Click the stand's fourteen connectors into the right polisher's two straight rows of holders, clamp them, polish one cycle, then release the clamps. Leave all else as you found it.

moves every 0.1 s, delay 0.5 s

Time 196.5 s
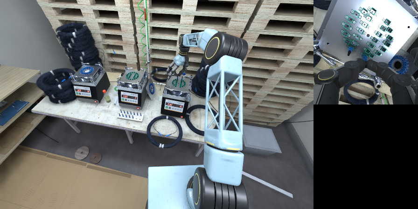C550 R550666472494600498404494474000t500488675i530595676m500510677r470594676e567563363 E498550

R500512500
R500512499
R500513499
R500514500
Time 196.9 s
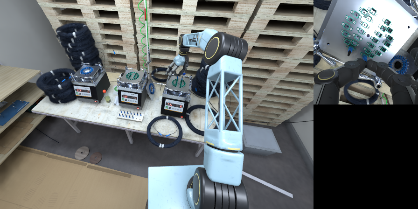C550 R550666472494600499404494474000t500488675i530595676m500510677r470594676e567562363 E498550

R500511500
hold
R500505500
R500502500
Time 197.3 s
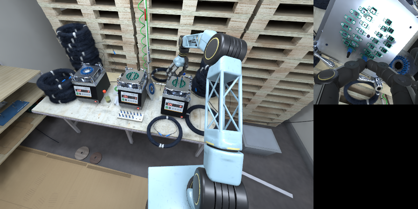C550 R550668472494600499404494474000t500488675i530595676m500510677r470594676e567563364 E498550

R500499500
R500497499
R500497499
hold
hold
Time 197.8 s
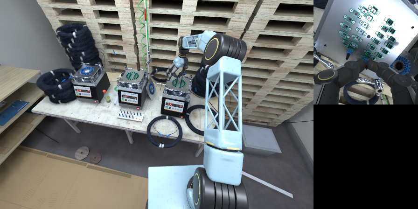C550 R550670472494600499404494474000t500489675i530595676m500510677r470594676e567564365 E498550

R500499500t500505498m500492497
Rt500501500m500499500
Rt500499500m500501500
hold
